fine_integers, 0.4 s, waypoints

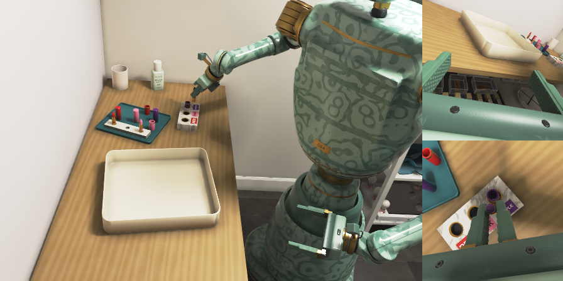R 150 -596 106, 17 -52 -84, -95 -32 0, 12. L 350 104 100, 51 -86 -7, -84 -51 19, 110. Camera 1052 467 904, -56 -58 -59, -76 64 9
15029,-59634,10570,22135,-15932,6591,1213,34959,10412,9977,16947,-7617,14116,11000

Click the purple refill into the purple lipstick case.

15534,-60872,10370,22391,-15677,6647,885,34956,10379,9919,16968,-7583,14158,11000
